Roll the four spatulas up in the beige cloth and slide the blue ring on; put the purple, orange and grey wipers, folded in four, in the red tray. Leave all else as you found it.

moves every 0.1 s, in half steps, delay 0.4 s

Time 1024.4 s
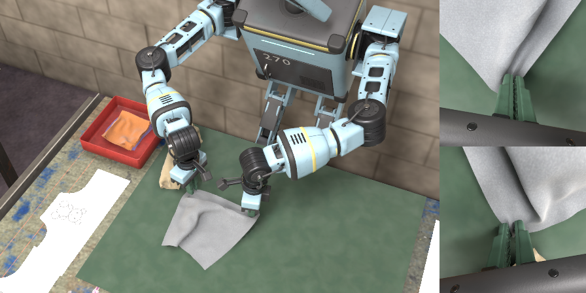C549 R473829491502600499443500418008e445771564 L515822466496600501519499598002e590758491

R497504500
R497502500
R499500499
R499498499
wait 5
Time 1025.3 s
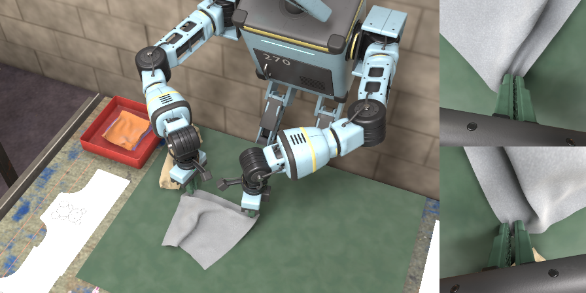C549 R473828491502600499443500418007e445771564 L515822466496600501519499598002e590758491

R499494501e500488497 L501494501500506500500
R499482501501498499500 L503486500500512500500
R500476503500496497495 L504482498500514503500
R501474501499496499500 L504484501500514503500
R501474501499496499500 L504484501501514501500
R501474501499496499500 L506484500501516501500
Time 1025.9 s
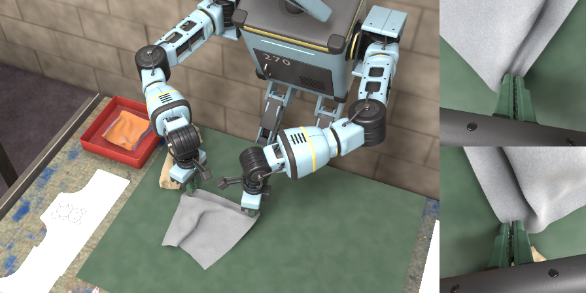C549 R473827491502600499443500418005e444769564 L515821466496600501522499598002e590758491

R501474501499496499500 L506484500500516500500
R503474503500496497500 L504484501500514500500
R500474503500496497500 L504484501501514501500
R500476503499496499500 L504484501501514501500
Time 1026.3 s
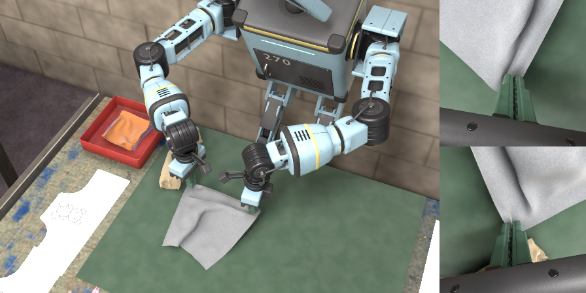C549 R473821491503600498446500416003e444767565 L516817466495600502533499594002e592756490

R501476501499496499500 L506484500499514501500
R501476501499496499500 L506484500499512501500
L503490500500508500500
R500496500
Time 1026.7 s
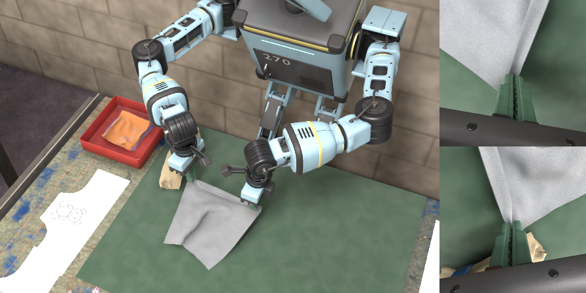C549 R473816492505600497448500415003e443765566 L517814467495600503542499591002e593755490

hold
hold
R513480509499506499500 L509480503501504501500
R526462519500510497500 L516462504501510501500e520476499
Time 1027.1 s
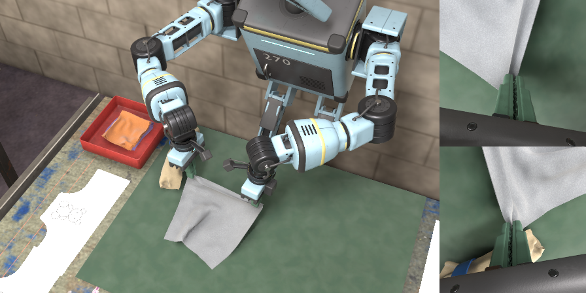C549 R474812492506600496450500413003e442763566 L518811467494600503550500587002e594754490

R530454523500512497500 L520454505501512501500
R532454522499512499500 L521454504503512503500
R532454522499512499500e496476504 L519456504503512503500
R532456522500512497500e496470507 L519456504501512501500
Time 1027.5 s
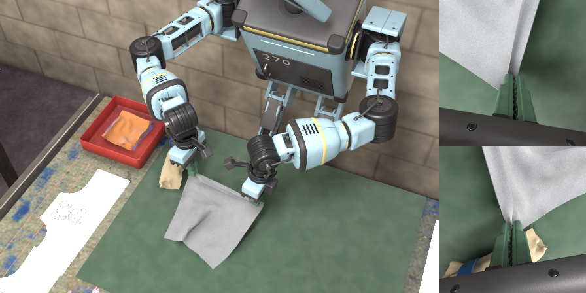C549 R475810493506600496448500414003e442762567 L518809467494600504551500586002e595753490

R530456523500512497500e497476506 L519456504501512501500
R529454522498512496500e497480506 L519452504503512503500
R530458520500512497500 L519456504503512503500
R530454520499512499500 L519454504501512501500
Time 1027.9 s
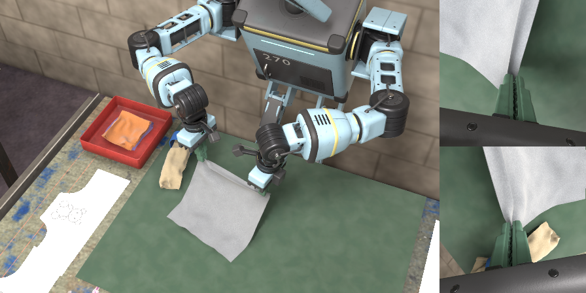C549 R483799498507600494440499420003e440758568 L523798468492600506560500580002e600748489

R532456522499510499500 L520458502501512501500
R532456522500512497500 L519458504503512503500
R533466523500512497500 L517468508501512501500
R536476526499512499500 L519476509501514501500e519482504
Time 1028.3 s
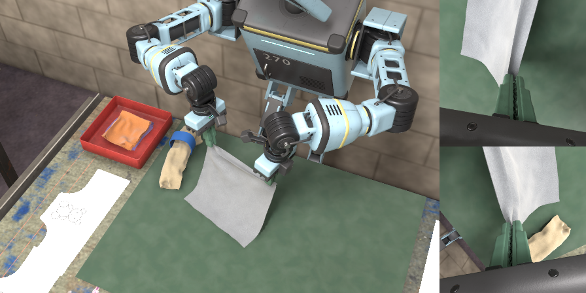C549 R489789503509599491432500426003e440752569 L527788469491599508567500574002e604744490

R536482526499512499500 L520480511503514500500e519486504
R538480527499514499500 L520480513503512500500
R538482527499514499500 L519482512501512501500
R539480526499512499500 L519480512503514503500
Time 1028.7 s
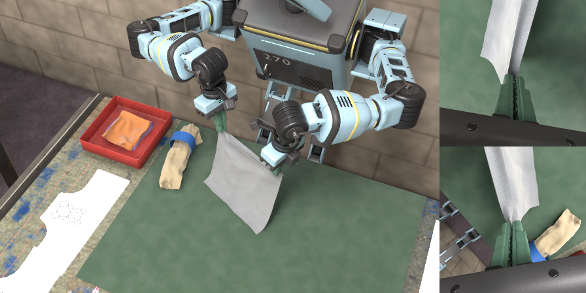C549 R497780508510599489426500433003e441748569 L531780470490599510574500567002e608741490

R539480526499512499500e511476497 L520482513504514501500
R538482527499512499500 L519482512501512501500
R538482527500512497500 L519480512501512501500
R538482524500514497500 L519480512503514500500
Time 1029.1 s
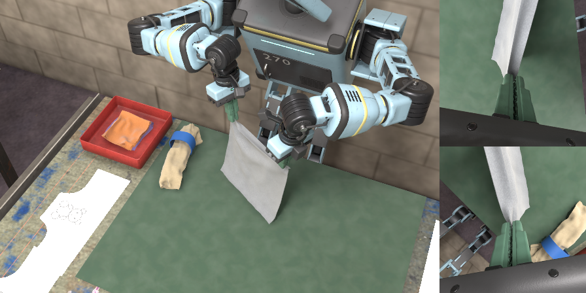C549 R505776514509599486420499441003e442745569 L536775473490599513580500559002e612739490

R538480524499514499500 L517480511503512500500
R538480527499512499500 L519482512501512501500
R538480527497512497500 L519482512503514503500
R535482524499512499500 L519482512503512503500
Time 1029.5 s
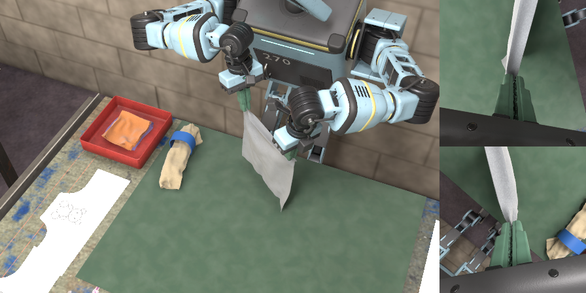C549 R514772520509598484414500449003e445740568 L540771476491598516586500551002e616738491

R520490513 L510488507
R507496504500502500500 L503496503500502500500
hold
hold
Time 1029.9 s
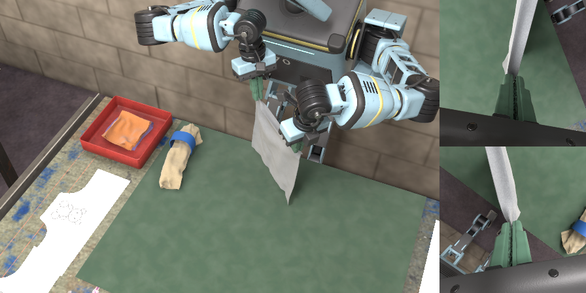C549 R522767525509598481409500458003e449735566 L544767479491598519591500542002e619738491

hold
hold
hold
hold
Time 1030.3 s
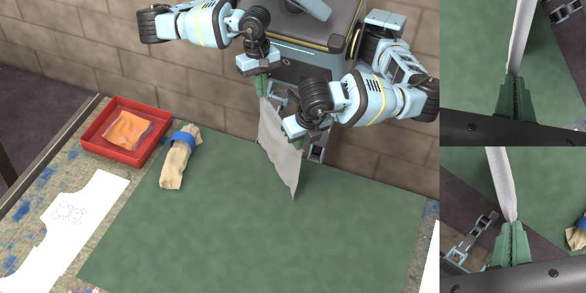C549 R524767527508598481409500459003e450733565 L545766479491598519591500541002e620737491

R496512499 L497512497
R493524499 L493522496
R491528497 L491528495
R490526496e490510505 L491526495
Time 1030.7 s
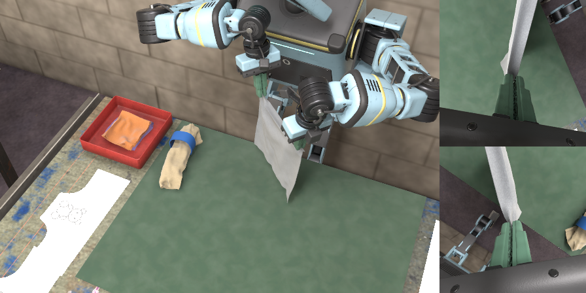C549 R524767527509598481409500459003e450734566 L545766479491598519591500541002e620737491

R491526497 L493526496e499506499
R491524497 L491524497
R487522493 L487522493499500499500
R481522491501500501500 L480522489
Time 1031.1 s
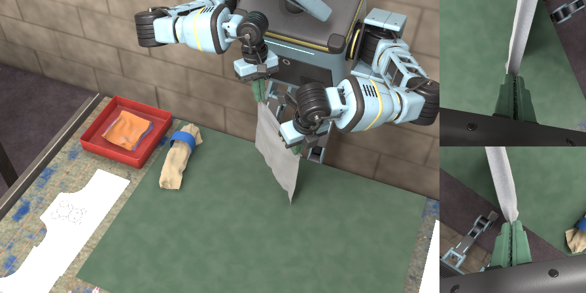C549 R523771526509598481409500459003e449736566 L544771479491598519591500541002e619739491

R477520489503500500500 L477520489499500499500
R476520491503500500500 L478520491497500500500
R477520492501500501500 L480520489496500499500
R478520491503502503500 L480520489
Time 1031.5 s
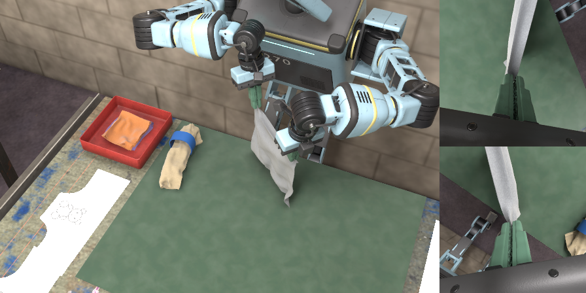C549 R520777525508598481409500459003e447739566 L541776477492598519591500541002e618741490

R478518491 L477520489
R477520489501500501500 L477520489497500500500
R474524490503500503500 L476522488494500500500
R473526488503500506500 L474524487494500503500
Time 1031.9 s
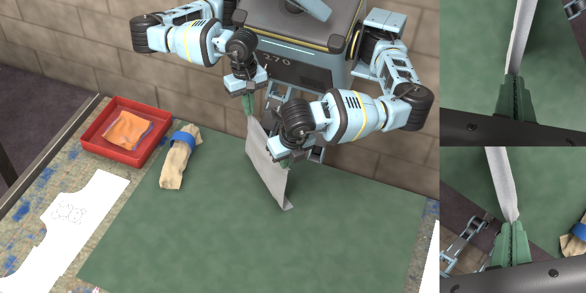C549 R515781523508598483409500459003e444742568 L536780475493598517591500541002e613743489

R473526488502500507500 L473528488494500503500
R473526488500500506500 L474528487494500503500
R471528490502500507500 L471526487493500504500e483502501
R473526488502502507500 L471526487493500504500
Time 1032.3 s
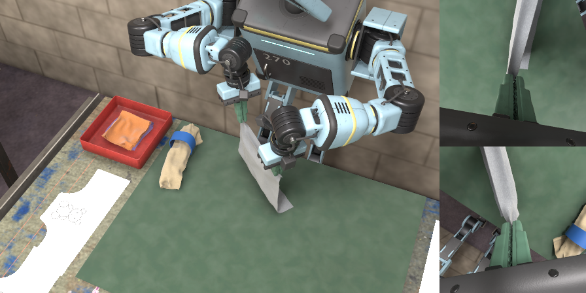C549 R510786520506599485409499459003e442746569 L531785473493599515591501540002e608745489

R473526488502502507500 L474526487494500503500
R473528488502500507500e496502504 L474528487494500503500
R473528488502500507500e497502503 L474528487492500503500
R471526490500500506500 L473528488492498503500
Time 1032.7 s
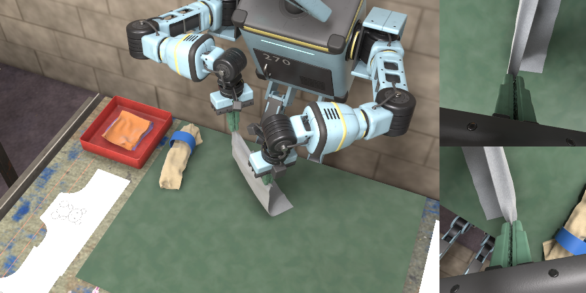C549 R503792517501599486409495459003e440749570 L524791470490599511591505540002e603747489

R471528490502500507500 L473528488494498503500
R473526488502500507500 L471526487494500503500
R473526488502502507500 L473526485493500504500
R471526490502502507500 L473524488493500504500
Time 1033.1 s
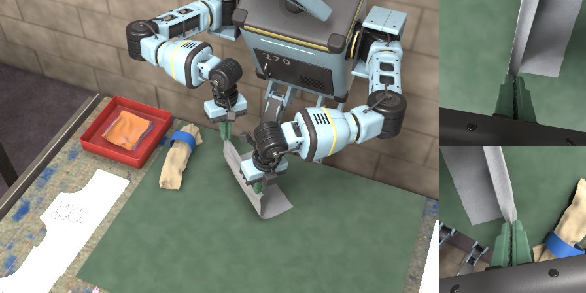C549 R497798515496599487409491460003e439750570 L518797467488599506591509540002e599749490

R471518490499500507500 L473518488495500506500
R471510487496500507500 L471512487495500506500
R471508487497500509500 L471506487496500507500
R471508490497500509500 L473506485496500507500
